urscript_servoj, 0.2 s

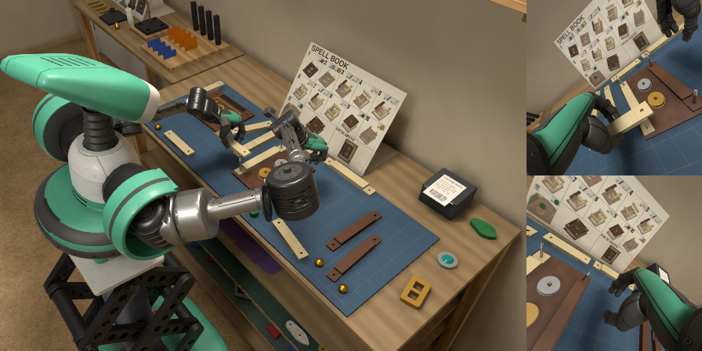R joints 118 40 -117 102 67 -61 75, 573 -139 125, -1 -1 -100, 100 -8 -1, 33, tips 15 23 124, 24 70 125, 7 71 125, -10 40 66, -21 39 59. L joints 49 32 -44 126 27 -106 57, 458 87 120, 0 -1 -100, -100 -4 0, 23, tips 14 -27 124, 24 -65 125, 7 -66 125, -10 -41 60, -22 -40 54. Torso joints 258. Base. Camera -193 -859 1081, 46 56 -70, 77 -63 0
servoj([2.0609, 0.7031, -2.0508, 1.7868, 1.1673, -1.0623, 1.3160]) # right
rq_move(167) # right
set_thumb([0.015, 0.023, 0.124]) # right
set_index([0.024, 0.070, 0.125]) # right
set_middle([0.007, 0.071, 0.125]) # right
set_ring([-0.010, 0.040, 0.066]) # right
set_little([-0.021, 0.039, 0.059]) # right
servoj([0.8478, 0.5538, -0.7744, 2.2020, 0.4638, -1.8491, 0.9964]) # left
rq_move(193) # left
set_thumb([0.014, -0.027, 0.124]) # left
set_index([0.024, -0.065, 0.125]) # left
set_middle([0.007, -0.066, 0.125]) # left
set_ring([-0.010, -0.041, 0.060]) # left
set_little([-0.022, -0.040, 0.054]) # left
set_torso([0.258])
set_base([0.000, 0.000, 0.0000])

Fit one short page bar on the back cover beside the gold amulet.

servoj([2.0561, 0.7363, -2.0463, 1.7844, 1.1858, -1.0046, 1.1997]) # right
set_middle([0.006, 0.072, 0.126]) # right
servoj([0.9137, 0.3861, -0.8810, 2.1097, 0.3839, -1.8896, 1.0417]) # left
rq_move(232) # left
set_thumb([0.015, -0.031, 0.123]) # left
set_index([0.023, -0.063, 0.125]) # left
set_middle([0.007, -0.064, 0.124]) # left
set_little([-0.021, -0.040, 0.054]) # left
set_base([0.000, 0.000, -0.0001])
